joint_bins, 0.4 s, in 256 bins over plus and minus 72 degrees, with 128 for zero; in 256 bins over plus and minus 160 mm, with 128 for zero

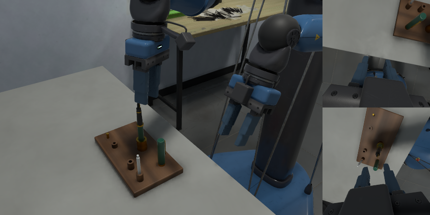R joints -27 22 87 -2 -102 91, 539 9 182, 12 3 -99, -90 -42 -12, 34. L joints -14 -17 114 -6 -73 13, 414 153 99, 41 -1 -91, -3 -100 0, 36. Torso joints 753. Base. Camera 806 441 473, -48 -69 -54, -81 59 -3

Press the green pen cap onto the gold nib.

120 118 131 122 151 62 91 128 128 128 128 128 128 98 128 128 128 128
